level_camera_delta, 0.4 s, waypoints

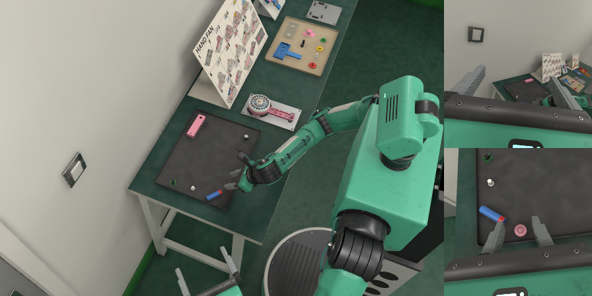R 50 1463 795, -61 75 24, 37 0 93, 47. L -38 1051 341, -41 7 91, 90 -13 41, 110. Base. Camera 1526, 1 84 54, 100 -1 0

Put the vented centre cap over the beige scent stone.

R498541499501500499500 L500500500500500500500 B500500500
